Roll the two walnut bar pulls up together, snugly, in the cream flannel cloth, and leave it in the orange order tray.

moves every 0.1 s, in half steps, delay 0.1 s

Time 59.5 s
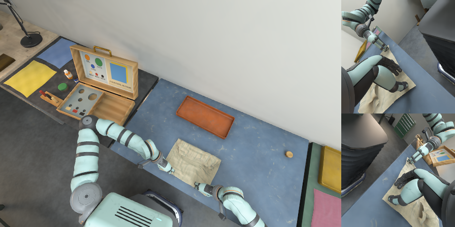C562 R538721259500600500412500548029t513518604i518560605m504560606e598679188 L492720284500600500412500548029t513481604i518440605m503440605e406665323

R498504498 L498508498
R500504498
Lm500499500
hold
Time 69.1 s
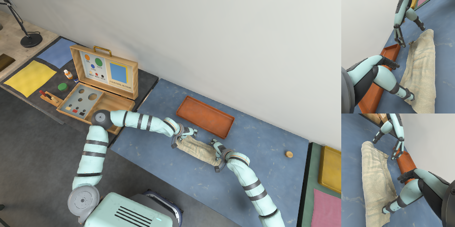C562 R554709305491600502485497599078t513494604i517585606m503585605e594673215 L522708323507600493410503456077t513506604i518419607m503416605e426649322

R481496485498558508500 L497496474492438496500
R481496487498558508500 L495496474494440496500
R481496487498554508500 L495496476494444498500
R485496489498542506500 L495496480494456498500
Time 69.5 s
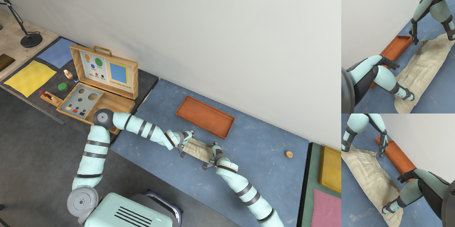C562 R551709302486599506529498596078t513494604i517585606m503585605e594670217 L521708317513599493438502421077t513506604i518419607m503416605e432645320

R490494493498528504500 L497496486496470498500
R494496496500514502500 L498496492498484500500
hold
hold
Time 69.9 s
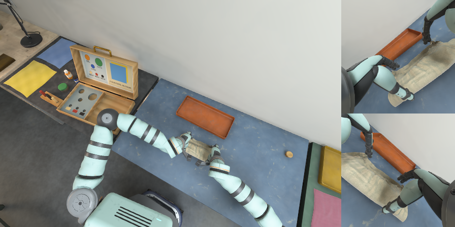C562 R549709301485599509545499589078t513494604i517585606m503585605e593669219 L521708315515599493455500411077t513506604i518419607m503416605e436643319

hold
R498506496498500500500 L500508500
R498518496 L500520500500502500500
R498526498500502500500 L500526500
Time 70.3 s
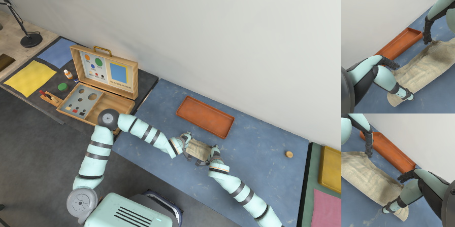C562 R549711301485599508545500589078t513494604i517585606m503585605e593670219 L521710315514599492454500411077t513506604i518419607m503416605e436644320

R498528498 L500530500
R498526498 L498530498
R498524498 L498526498
R498518498 L498520498
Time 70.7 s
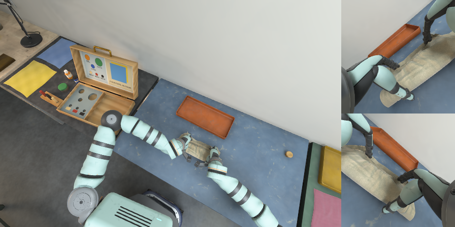C562 R549717301485599508546500589078t513494604i517585606m503585605e593674219 L522717315514599492454500411077t513506604i518419607m503416605e437648320

R498512498 L498514498
L498506498
R498500498
hold
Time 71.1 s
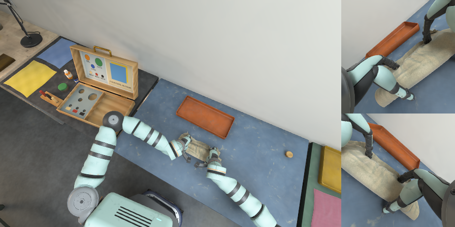C562 R549720301485599508546500589078t513494604i517585606m503585605e593676218 L522720315514599492454500411077t513506604i518419607m503416605e438651321

hold
hold
hold
L498496500
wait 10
Rt500507500i500495500m500494500 L498498498t500493500i500499498m500506500
R498498498t500512500i500490500m500488500 Lt500487500i500504498m500511500
Rt500513500i500489499m500488500 L498498498t500487500i500506499m500512500
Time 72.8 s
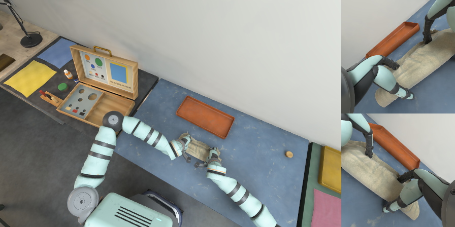C562 R549720301485599508546500589067t513500605i517579606m503580605e593676218 L522720315514599492454500411068t513501605i518421606m503420605e438651321

Rt500505500i501490499m500493500 Lt500494500i500509499m500507500
Rt500505500i501497500m500495500 Lt500495500i500505500m500505500
Rt500505500i500498500m500499500 Li500505500m500503500
Rt500511500i500496501m500497500 Lt500495500i500501500m500501500
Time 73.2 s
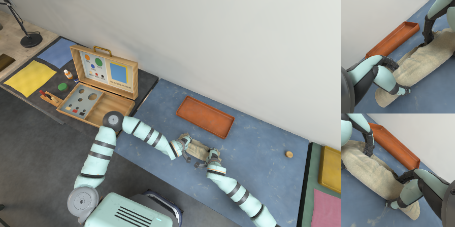C562 R549720301485599508546500589051t513508604i518572605m503571605e593676218 L522720315514599492454500411052t513492604i518428605m504429605e438651321

Rt501516498i499490499m500495499 Lt500489499i500506500m500503499
Rt501516498i500490499m500494499 Lt501483498i499510499m500506499
Rt501510498i500492499m500494499
Rt500506499i500494499m500496500 Lt500492499m500505500
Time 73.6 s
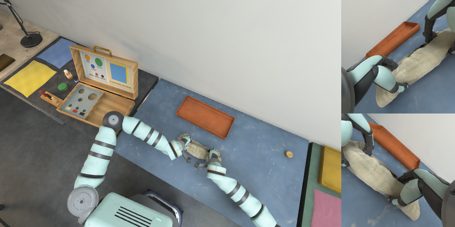C562 R549720301485599508546500589038t513517604i518568605m503568605e593676218 L522720315514599492454500411039t513484604i517433605m503432605e438651321

Rt500504500i500495500 Lt500495500i500504500
R500498500t500503500i500496500m500498500 Lt500497500i500503500m500503500
Rt500502500i500497500 Lt500497500
R498498498t500505499i500496499m500498500 L498498498t500495499i500504500m500504500
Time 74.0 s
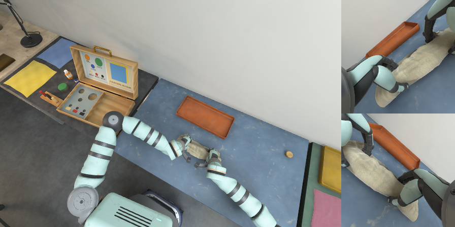C562 R549720301485599508546500589038t513515604i518566605m503566605e593676218 L522720315514599492454500411038t513484604i517434605m503434605e438651321

R498498498t500511498i500492499m500496500 L498500498t500489498i500507499m500505499
R498500498t501516496i500489498m500494499 Lt501484497i500511499m500507499
Rt501516497
Lt501483497
Rt501516497 Li500511498m500507499
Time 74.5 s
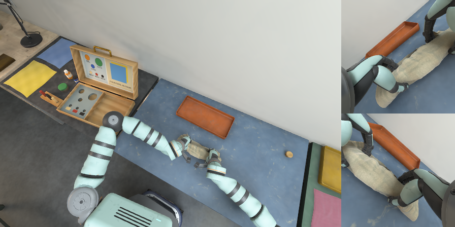C562 R549720300485599508546500589038t513516604i518566605m503566605e593676218 L521720315514599492454500411038t513485604i518435606m503434605e438651321

hold
Lt501482496
Ri499489499
hold
hold
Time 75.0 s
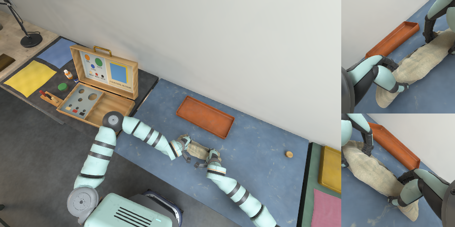C562 R549720301485599508546500589038t513516604i518566605m503566605e593676218 L522720315514599492454500411038t513485605i518435605m503435605e438651321

R498492500t501517497 L498492500e502492498
R498482500 L498482500
R498466498 L500466498
R498454496i500488498m500494499 L498454498
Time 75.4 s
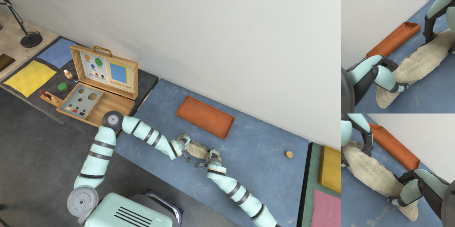C562 R549718301485599508546500589038t513515604i518566605m503566605e593674219 L522718315514599492454500411038t513485605i518435605m503435605e437648320

R498446496 L498446496
R498444498 L498444498
R498446500 L498446498
R498452500 L498450498
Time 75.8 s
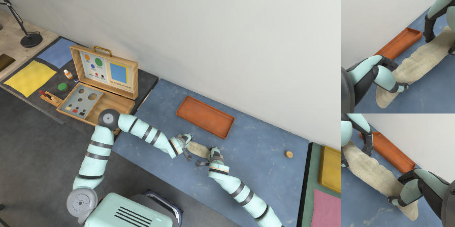C562 R549707301485599508546499589038t513515605i518566605m503566605e593667219 L522707315515599493454500411038t513485605i518435605m503435605e435641319

R498462498 L498464498
R498474498 L498476498
L498486500
hold
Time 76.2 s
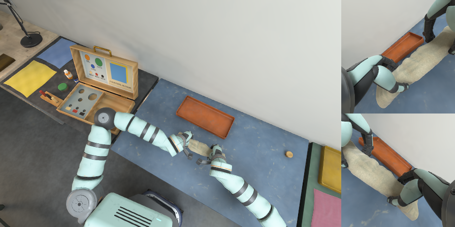C562 R549700301485599508546500589038t513515605i518566605m503566605e593664219 L522700315514599493454500411038t513485605i518435605m503435605e434638318

hold
hold
hold
hold
